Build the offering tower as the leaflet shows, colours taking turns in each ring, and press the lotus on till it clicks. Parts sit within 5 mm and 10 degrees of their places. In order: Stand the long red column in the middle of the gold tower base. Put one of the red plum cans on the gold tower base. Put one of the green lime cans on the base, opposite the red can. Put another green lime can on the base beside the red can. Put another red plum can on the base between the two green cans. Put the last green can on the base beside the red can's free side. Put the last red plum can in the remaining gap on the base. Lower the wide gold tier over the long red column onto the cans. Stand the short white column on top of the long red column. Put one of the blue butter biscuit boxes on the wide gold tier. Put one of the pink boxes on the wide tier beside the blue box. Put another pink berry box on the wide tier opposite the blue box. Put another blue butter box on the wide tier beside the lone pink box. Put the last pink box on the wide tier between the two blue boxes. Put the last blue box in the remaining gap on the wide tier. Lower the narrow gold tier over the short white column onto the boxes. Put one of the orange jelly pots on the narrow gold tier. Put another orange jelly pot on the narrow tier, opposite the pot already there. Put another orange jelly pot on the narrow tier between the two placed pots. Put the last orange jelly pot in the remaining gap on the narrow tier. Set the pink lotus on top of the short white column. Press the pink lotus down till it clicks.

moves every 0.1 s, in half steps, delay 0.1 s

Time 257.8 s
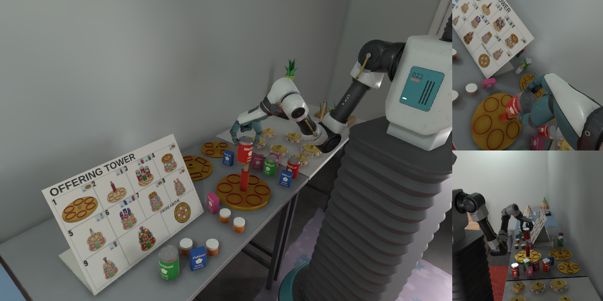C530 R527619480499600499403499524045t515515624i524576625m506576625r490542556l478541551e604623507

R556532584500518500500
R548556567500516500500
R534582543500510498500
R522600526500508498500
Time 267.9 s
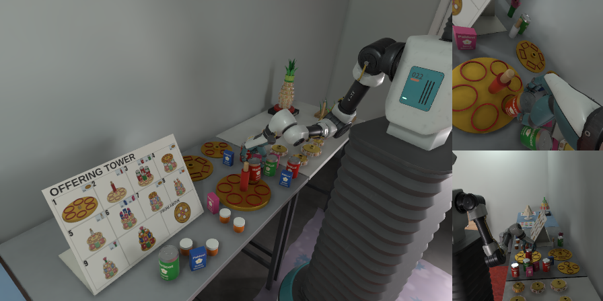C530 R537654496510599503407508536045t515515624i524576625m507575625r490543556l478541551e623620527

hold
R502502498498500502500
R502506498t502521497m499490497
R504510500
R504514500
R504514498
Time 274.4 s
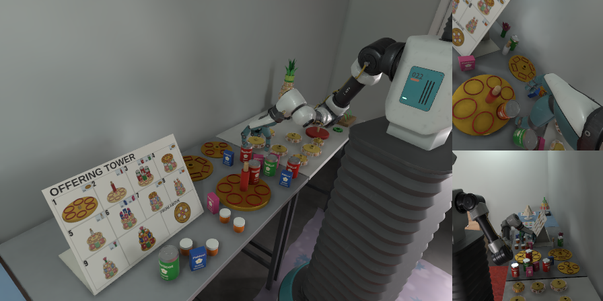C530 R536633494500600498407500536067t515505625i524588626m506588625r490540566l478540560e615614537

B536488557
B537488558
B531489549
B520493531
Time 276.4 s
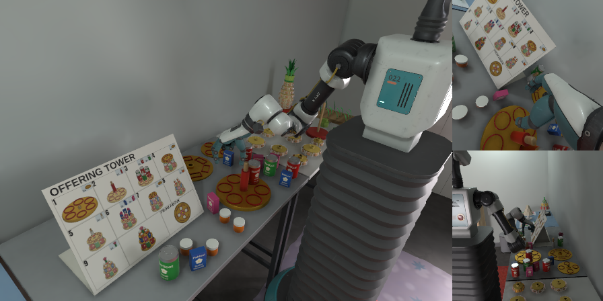C530 R507629460500600497401501512067t515505625i524588626m506588625r490540566l478540560e576616514

R410446451502482500500
R405444459502480500500
R403442465500478502500
R402440477500476502500
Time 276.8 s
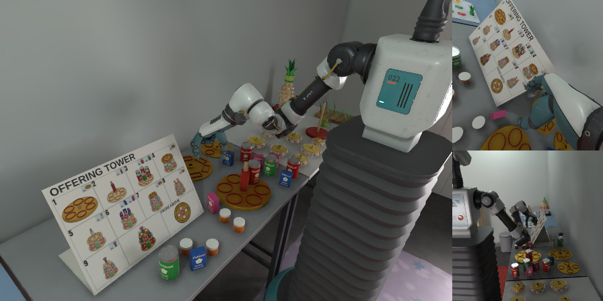C530 R489619452501600499400501500067t515505625i524588626m506588625r490540566l478540560e558610505

R401440487500476502500
R403440503500474502500
R406440517500474502500
R408444539500472502500
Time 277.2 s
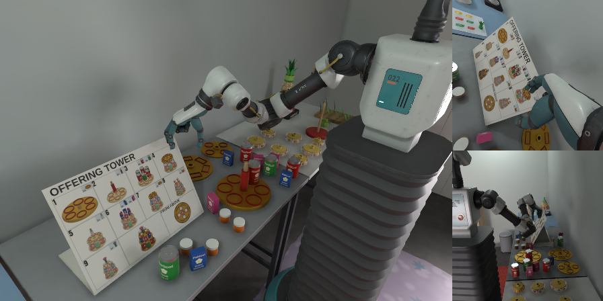C530 R470608450501600499401501484067t515505625i524588626m506588625r490540566l478540560e544598505

R414452556500472502500
R422468577502472502500
R431486592502474502500
R444514601500476502500
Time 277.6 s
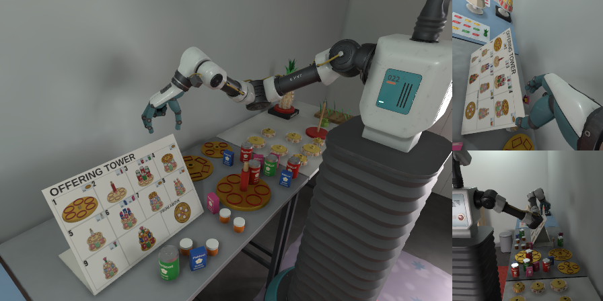C530 R453599461501600500406501467067t515505625i524588626m506588625r490540566l478540560e537582516

R456538602500480504500
R469562597500484504500
R478578588502486502500
R487594575500488502500
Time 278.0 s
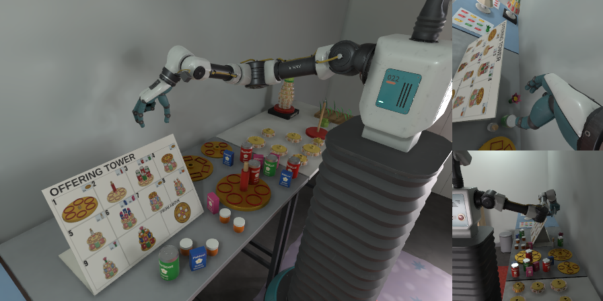C530 R443607478501600500411501454067t515505625i524588626m506588625r490540566l478540560e539571528

R494602560500492502500
R500610546500494504500
R503610534
R506614525500498502500
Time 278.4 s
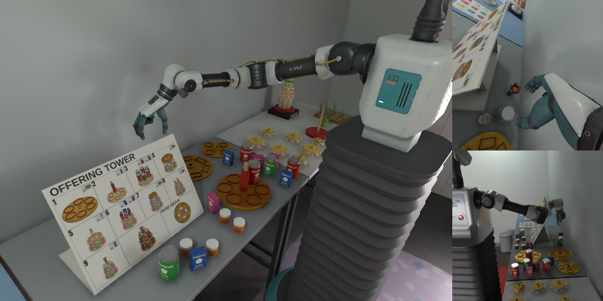C530 R440627488500600500414500449067t515505625i524588626m506588625r490540566l478540560e541578525

R506606517
R509582509502500502500
R510554505
R509524507
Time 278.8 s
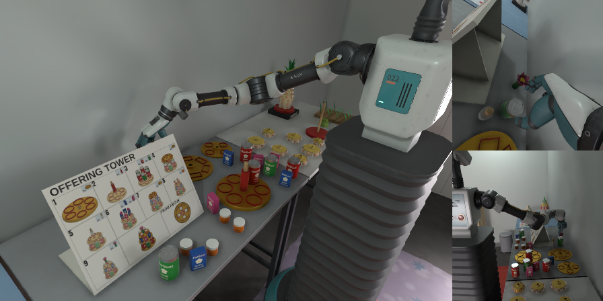C530 R439646490500600500415500448067t515505625i524588626m506588625r490540566l478540560e542588517

hold
hold
hold
R509518507
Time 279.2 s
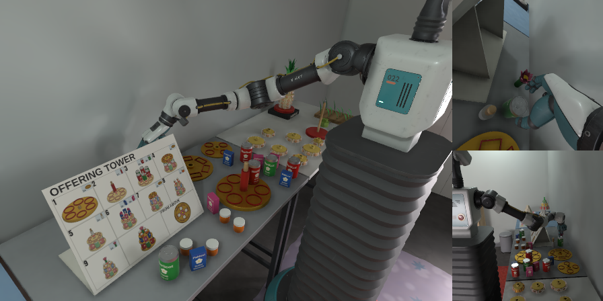C530 R439649490500600500415500448067t515505625i524588626m506588625r490540566l478540560e542589516

R511544507
R514558505
R514548503500500500500
R514524503
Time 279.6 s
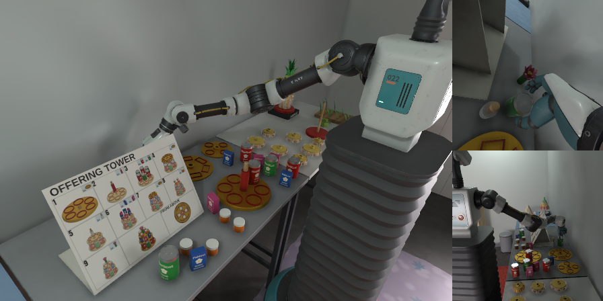C530 R439659491500600500415500448067t515505625i524588626m506588625r490540566l478540560e541592510

hold
hold
hold
hold
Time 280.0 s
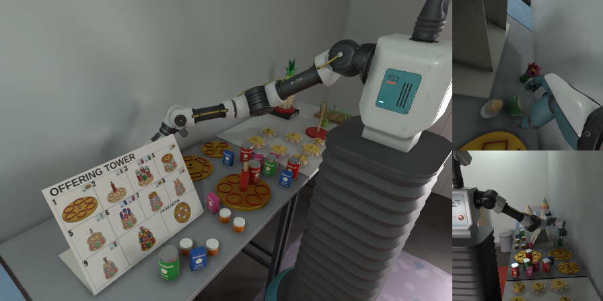C530 R439661491501600500415501447067t515505625i524588626m506588625r490540566l478540560e541593509

Rt500504500i500496500m500495500
hold
Rt500504500i500496500m500495500
Rt500504500i500495500m500495500
R514490501t500504500m500495500
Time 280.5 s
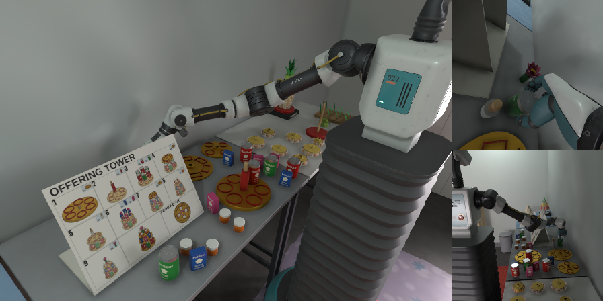C530 R439661491501600500415501447058t515509625i524583626m506583625r490540566l478540560e541593509

Rt500504500i500495500m500495500
Rt500504500i500495500m500495500
Rt500504500i500495500m500495500
Rt500500499i500499500m500499500
